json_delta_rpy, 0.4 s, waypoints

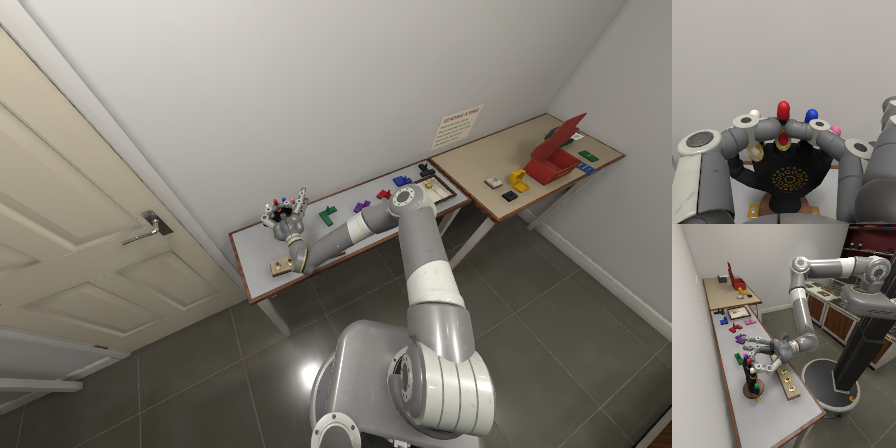R 565 523 217, 78 63 1, 63 -78 2, 3, tips 0 -15 157, 30 116 164, 0 11 158, -30 117 163. Camera 10 170 952, 57 12 -82, 20 -98 0

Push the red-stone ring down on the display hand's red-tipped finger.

{"arm": {"position": {"x": -1.5, "y": -1.2, "z": -20.6}, "rotation": {"roll": -0.1, "pitch": 0.2, "yaw": 0.0}, "grip": 0.00, "thumb": {"thumb_x": 0.0, "thumb_y": 1.1, "thumb_z": -0.7}, "index": {"index_x": 0.0, "index_y": -9.1, "index_z": 5.5}, "middle": {"middle_x": 0.0, "middle_y": -2.3, "middle_z": -0.6}, "ring": {"ring_x": 0.0, "ring_y": -10.6, "ring_z": 7.2}}}
